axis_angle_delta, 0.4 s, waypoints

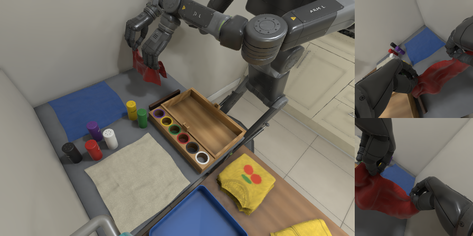R 508 -280 166, 27 9 -96, 94 17 28, 0, tips 18 53 119, 23 60 126, 4 54 124, -13 53 122, -28 54 109. L 489 -144 167, -11 -7 -99, -98 -17 12, 0, tips 18 -49 120, 23 -61 126, 4 -56 124, -12 -54 122, -27 -55 109. Base. Camera 755 425 608, -37 -50 -78, -86 50 8

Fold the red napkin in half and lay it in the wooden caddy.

right position: -0.2 4.1 3.5; rotation: 0.77 0.51 0.38 0.7; thumb: 0.2 1.7 -1.0; index: -0.2 -1.9 -0.8; middle: 0.1 -0.6 -0.3; ring: 0.0 0.0 0.0; little: 0.0 0.0 0.0
left position: -0.2 4.1 3.5; rotation: 0.70 0.72 0.04 0.1; thumb: 0.1 -2.0 -1.1; index: -0.3 2.0 -0.8; middle: 0.0 0.5 -0.2; ring: 0.0 0.0 0.0; little: 0.0 0.0 0.0
base: 0.0 0.0 0.0
